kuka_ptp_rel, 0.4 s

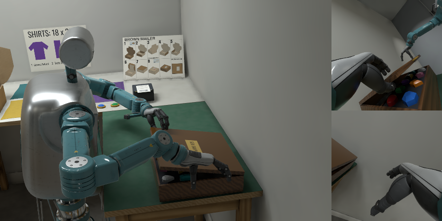R joints 94 99 -89 131 40 -55 65, 465 -450 162, 30 -8 -95, 91 -26 31, 96, tips 15 -12 123, 21 105 125, 4 106 126. L joints 58 51 -74 123 -20 3 92, 417 -6 145, 14 -80 -59, -35 52 -78, 34, tips 14 -21 124, 21 -70 125, 4 -70 125. Torso joints 270. Base. Camera 73 -1451 899, 22 88 -41, 96 -27 -5

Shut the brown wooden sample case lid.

L: PTP_REL {A1 -0.21, A2 -0.13, A3 0.03, A4 -0.03, A5 -0.06, A6 -0.06, A7 -0.16}
L: GRIP(30.7)
L: SET_thumb({thumb_x 1.7, thumb_y -2.3, thumb_z 0.4})
